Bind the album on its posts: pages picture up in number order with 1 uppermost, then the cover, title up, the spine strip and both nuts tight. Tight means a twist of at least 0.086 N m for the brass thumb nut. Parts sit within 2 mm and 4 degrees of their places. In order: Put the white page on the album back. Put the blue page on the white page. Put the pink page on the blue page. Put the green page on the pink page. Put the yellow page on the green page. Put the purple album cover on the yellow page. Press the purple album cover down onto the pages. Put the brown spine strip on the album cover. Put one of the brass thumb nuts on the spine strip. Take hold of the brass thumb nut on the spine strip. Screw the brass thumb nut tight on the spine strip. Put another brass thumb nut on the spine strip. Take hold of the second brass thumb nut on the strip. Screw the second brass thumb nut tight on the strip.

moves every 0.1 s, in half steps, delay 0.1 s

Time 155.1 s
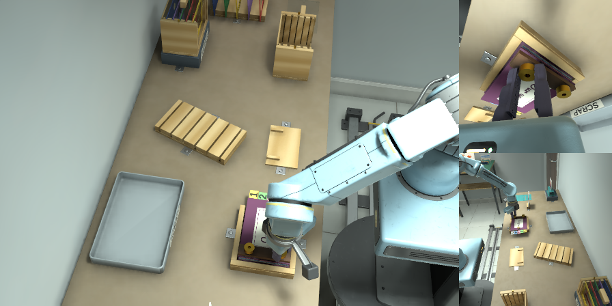C552 R533752381500600499420500440019e596651394

R498502509500610500500
R500502508500610500500
R500502510500608500500
R502502510500608500500
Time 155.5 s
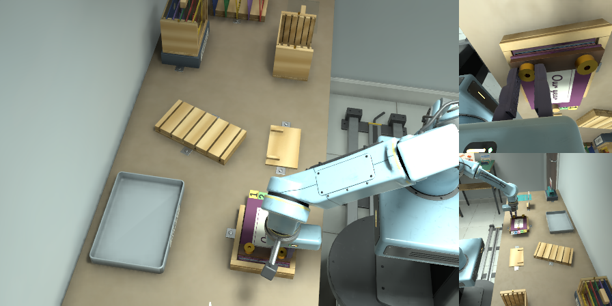C552 R533752383500600499402500519019e600656385

R504502509500610500500
R508502506500608500500e524544452
R509502504500608500500
R509502504500610500500
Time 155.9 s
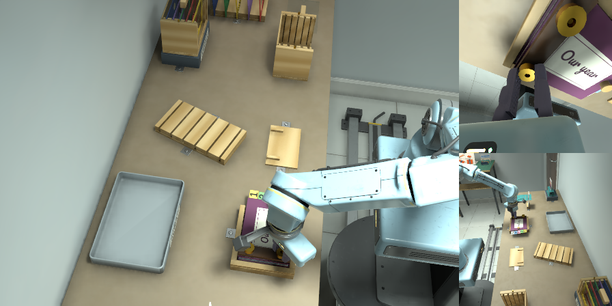C552 R534752385501600499449501586019e605664375

R509502502500608500500
R508502500500608500500
R508500498500598500500
R508500498500582500500e514564462
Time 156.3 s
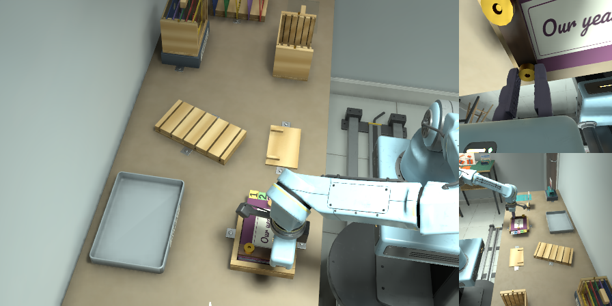C552 R536752385501600499529501596019e610675366

R504500499500554500500e511560467
R502502498500524500500
R500500500500504500500
R500500500
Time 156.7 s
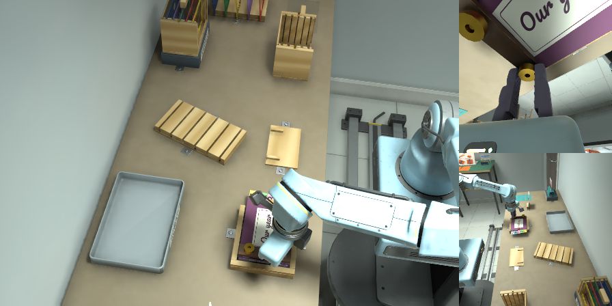C552 R536753385501600499558501581019e612686360

hold
R500500500500500500512
hold
hold
hold
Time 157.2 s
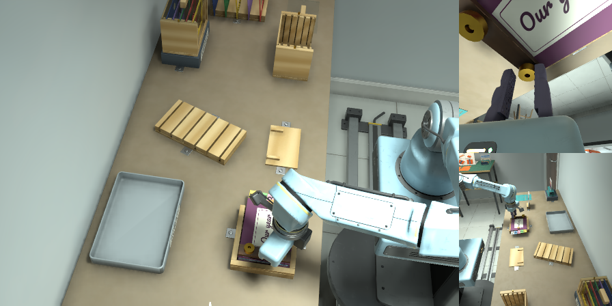C552 R536753385501600499558501581031e612686360

R498500502500484500500
R499500506500456500500
R496500509500426500500
R490500510500402500500
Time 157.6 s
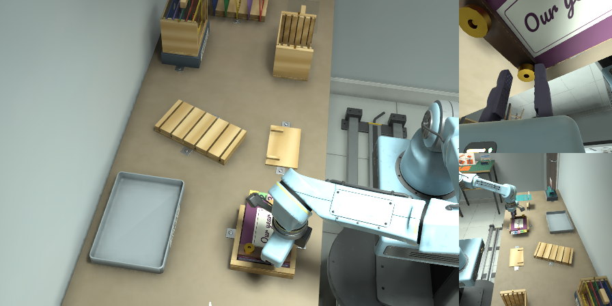C552 R536753385501600499545501589031e612683361

R487500505500390500500
R485500499500386500500
R487498495500384500500
R486498493500382500500
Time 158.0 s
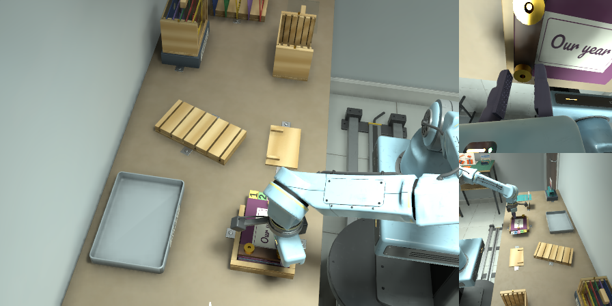C552 R534753386501600499467501594031e607671370

R489500488500384500500
R491500488500386500500
R495500487500386500500e480468539
R498498484500386500500e482472537
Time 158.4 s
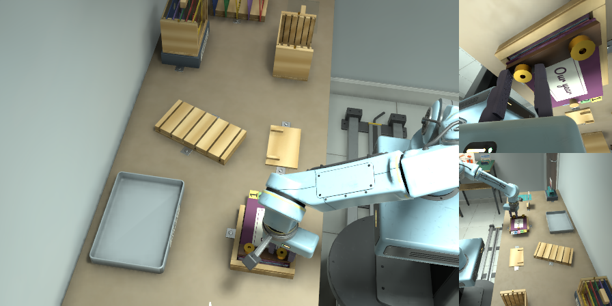C552 R531752384501600499406501533031e601660380

R502500483500386500500e482472539
R505500487500384500500
R510500488500386500500
R512500489500386500500
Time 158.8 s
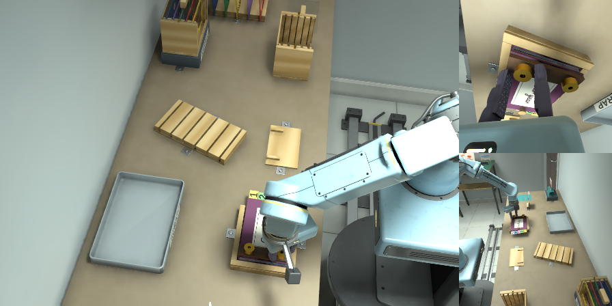C552 R532752380500600499415500448031e597654389

R512500491500384500500
R515500495502386500500
R516500498502386500500e489484533
R515498503500384500500e488484536
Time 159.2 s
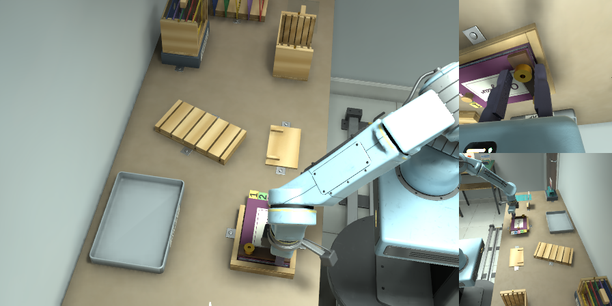C552 R535752378500600499485499401031e594649398

R515500505500384498500
R514500507500384500500
R510500510500384500500
R509498514500384500500
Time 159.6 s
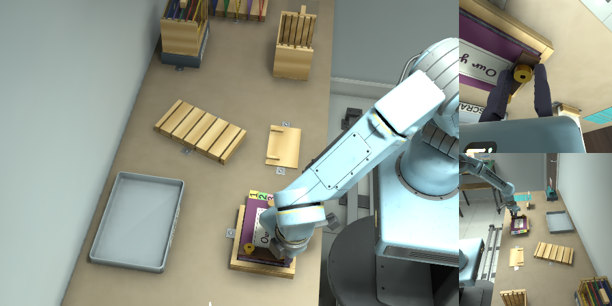C552 R538752379500600499568499426031e590645407

R506500517500384500500
R502500516500384500500e484494537
R497500513500386500500e483498533
R494500512500386500500e477500534
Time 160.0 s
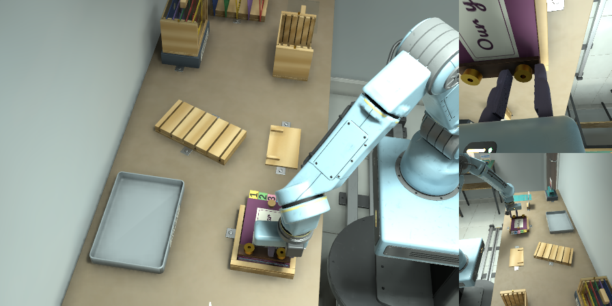C552 R539752383500600500600500506031e586643416

R492500510500398500500e476502532
R491500506500414500500e479504525
R492500502500442500500
R496500501500476498500
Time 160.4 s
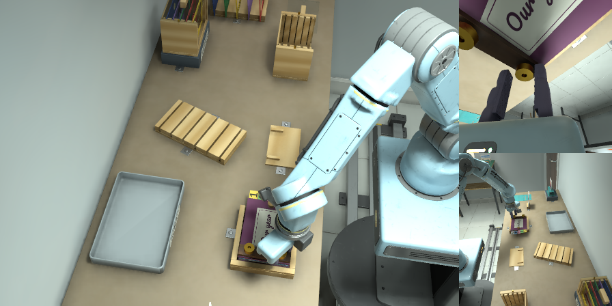C552 R537752385499600500566501575031e582644422

hold
hold
R500500498
R500500498500500502468
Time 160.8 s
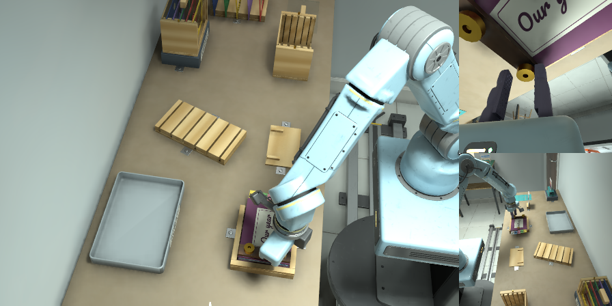C552 R537752385500600500558500582031e580644423

hold
hold
hold
hold
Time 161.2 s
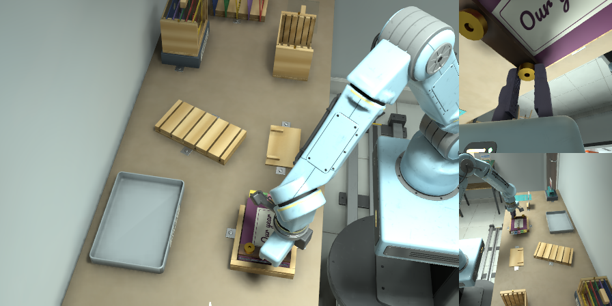C552 R537752384499600500558501582020e581644423

hold
R500500500500516498500
R502500498500542498500
R501500494500568500500
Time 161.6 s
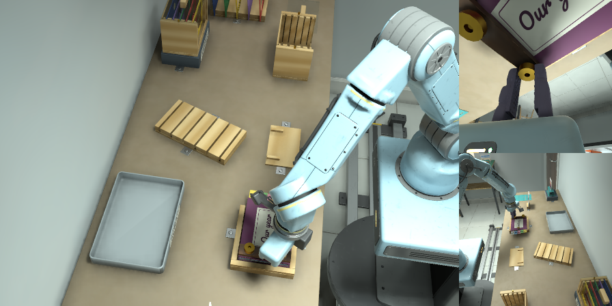C552 R537752384500600500562500579019e581644423

R503502493500592500500
R502502491500602500500
R502502491500606500500
R500502492500606500500e524504460
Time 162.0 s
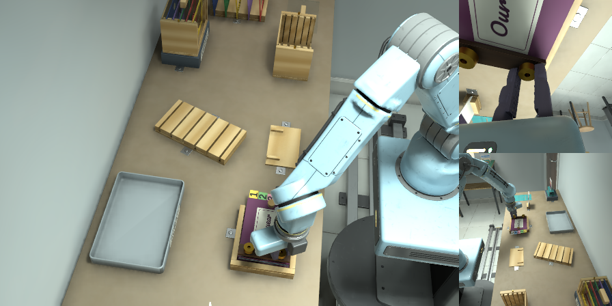C552 R537752383500600499597500525019e584644418

R498502492502606500500e523506458
R496502493502606500500
R494502493500608500500
R494502493500608500500
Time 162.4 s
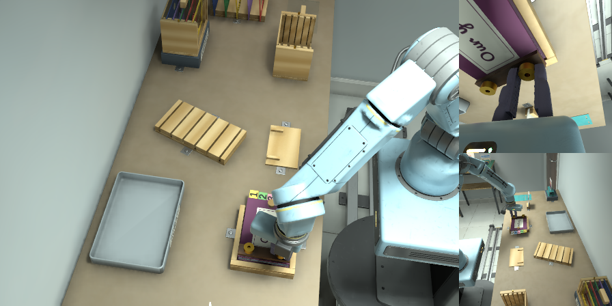C552 R537752381500600499585499447019e589645410

R493502495500610500500
R493502495500610500500
R491502498500606500500e517516459
R492502500500606500500e519518457
